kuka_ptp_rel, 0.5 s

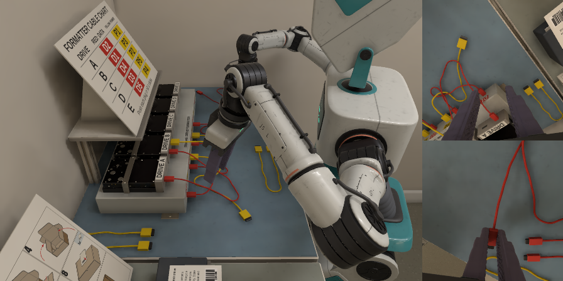R joints 101 50 -85 111 103 -105 -159, 397 -228 69, -7 -7 -100, 67 -74 0, 14. L joints 152 70 -114 115 116 -100 30, 377 320 211, 25 -7 -97, 26 97 0, 44. Torso joints 245. Base. Camera 217 867 722, 24 -77 -60, -96 -29 -1

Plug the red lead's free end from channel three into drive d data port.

R: PTP_REL {A1 4.07, A2 -5.68, A3 -2.31, A4 -11.86, A5 4.27, A6 0.70, A7 33.02}
R: GRIP(0.0)
L: PTP_REL {A1 0.03, A2 -0.06, A3 0.03, A4 -0.03, A5 0.05, A6 -0.03, A7 0.02}
